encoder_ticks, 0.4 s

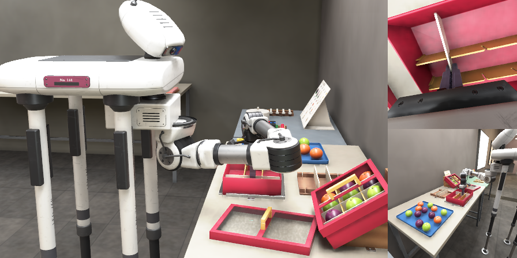R joints 28 96 -81 137 -80 92 -69, 483 216 887, 0 0 -100, 3 100 0, 2. Torso joints 572. Base. Camera 493 -1426 1481, -13 96 -24, 99 13 -1
2362,3137,1122,3604,1141,3090,1268,2,572,0,0,2048

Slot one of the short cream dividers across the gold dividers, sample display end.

2363,3132,1111,3607,1130,3085,1269,30,572,0,0,2048
